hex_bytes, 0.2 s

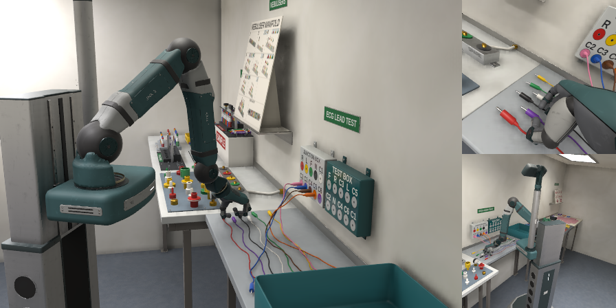R 12 561 1509, -9 95 30, 96 0 28, 11, tips 17 28 106, 17 66 108, 6 43 74. Base. Camera 575, 0 22 98, 100 0 0

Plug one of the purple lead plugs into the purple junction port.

7CE7FC879800800800E27800800800800800800800800800800800800
